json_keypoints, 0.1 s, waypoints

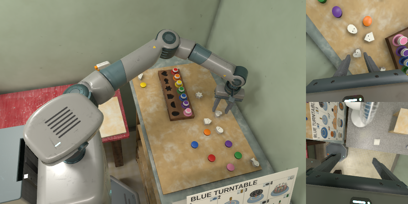R 344 -495 1340, 0 0 -100, 0 -100 0, 128. L 732 253 913, 0 0 -100, -92 38 0, 54. Base. Camera 167 -302 1888, 19 56 -81, 97 -24 6
{"right": {"points": [344.2, -495.5, 1460.2, 343.9, -421.3, 1340.3, 343.9, -569.3, 1340.1]}, "left": {"points": [732.6, 252.9, 1032.9, 698.1, 267.1, 913.1, 766.1, 238.8, 912.8]}, "base": [0.0, 0.0, 0.000]}

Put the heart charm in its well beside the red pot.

{"right": {"points": [343.9, -494.6, 1460.5, 343.8, -420.5, 1340.6, 343.7, -568.5, 1340.5]}, "left": {"points": [732.3, 253.1, 1016.9, 697.7, 267.3, 897.1, 765.8, 239.0, 896.7]}, "base": [0.5, 0.0, -0.001]}
